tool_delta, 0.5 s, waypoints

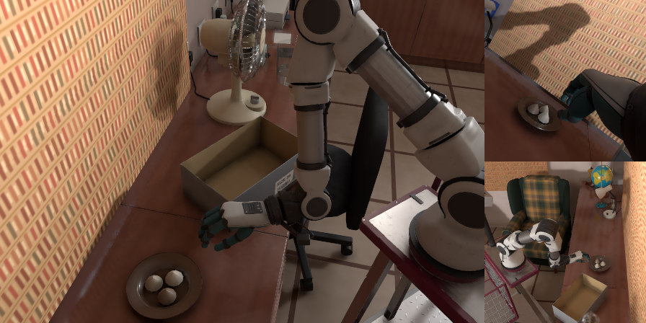R -53 749 557, -64 76 -14, -75 -65 -11, 20, tips 15 29 124, 21 64 125, 4 65 125, -12 65 122. Camera 1585, 1 67 74, 100 -1 0

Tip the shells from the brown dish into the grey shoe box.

R507483510501499494501t500499500i500501500m500499500
